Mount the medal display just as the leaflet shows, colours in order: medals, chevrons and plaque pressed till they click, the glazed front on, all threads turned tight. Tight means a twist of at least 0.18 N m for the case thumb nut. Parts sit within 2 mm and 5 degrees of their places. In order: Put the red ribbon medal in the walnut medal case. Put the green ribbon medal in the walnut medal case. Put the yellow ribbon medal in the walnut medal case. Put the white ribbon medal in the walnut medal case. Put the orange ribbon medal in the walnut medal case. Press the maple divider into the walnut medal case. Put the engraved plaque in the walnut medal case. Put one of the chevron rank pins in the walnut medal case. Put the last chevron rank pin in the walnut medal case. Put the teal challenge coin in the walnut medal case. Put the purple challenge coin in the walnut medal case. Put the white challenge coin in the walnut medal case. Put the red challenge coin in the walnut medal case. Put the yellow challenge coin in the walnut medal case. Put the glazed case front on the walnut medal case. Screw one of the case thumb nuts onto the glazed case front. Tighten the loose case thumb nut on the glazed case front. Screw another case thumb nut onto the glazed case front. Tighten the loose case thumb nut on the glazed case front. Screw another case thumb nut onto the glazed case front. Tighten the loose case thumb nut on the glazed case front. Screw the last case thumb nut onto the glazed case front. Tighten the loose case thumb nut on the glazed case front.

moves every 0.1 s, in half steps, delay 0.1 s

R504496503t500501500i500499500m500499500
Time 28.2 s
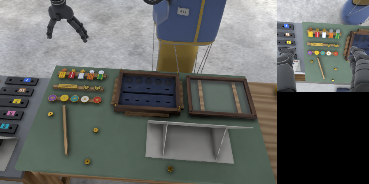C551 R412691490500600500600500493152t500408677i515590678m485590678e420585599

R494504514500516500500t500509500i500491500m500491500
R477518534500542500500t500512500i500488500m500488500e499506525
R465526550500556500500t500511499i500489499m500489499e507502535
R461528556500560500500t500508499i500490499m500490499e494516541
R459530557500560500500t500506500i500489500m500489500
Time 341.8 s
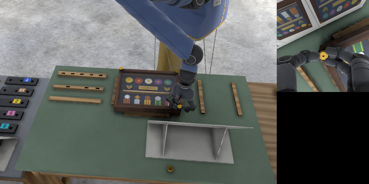C551 R556759430501600500421501561012t500481658i515515659m485516660e478619485

R497498504500592500500
R497498504500592500500
R497498504500592500500
R498498505501592502500t500505498i500497498m500497498
R498498505501592502500
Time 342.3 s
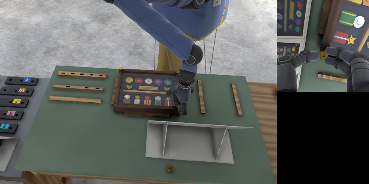C551 R555759430501600499497501600012t500481658i515515660m485516660e475623485

R498498505500592500500
R498498505500592500500
R498498505500592500500
R499498507500592500500
R501498506502592499500
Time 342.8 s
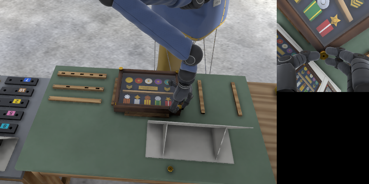C551 R555759430500600499576500565012t500481658i515516659m485516660e473627485

R501498506502592499500
R501496506501592502500
R503496505501592502500
R503498505500592500500
R503496505500592500500
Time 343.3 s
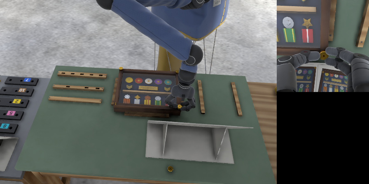C551 R555759430500600500598500482012t500481658i515516659m485516660e472630485

R502496504500592500500
R504498503500592500500e493520499
R504496503500592500500
R504496503500592500500
R503496501500592500500
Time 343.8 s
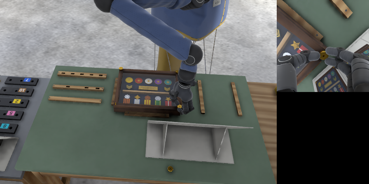C551 R555759431501600500548500412012t500481658i515516660m485516660e470634485

R503496501500592500500
R503496501501586502500
R503496501500554500500
hold
hold
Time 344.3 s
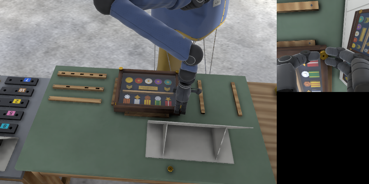C551 R556759431501600500481500402012t500481658i515516659m485516660e469636485

hold
R500496500500496500500t500502499i500498499m500498499
R500496500500488500500t500501500i500499500m500499500
R501496502498456501500t500499500i500502500m500502500
R501498502498422501500t500497500i500503500m500503500
R499498503500408500500t500496500i500504500m500505500
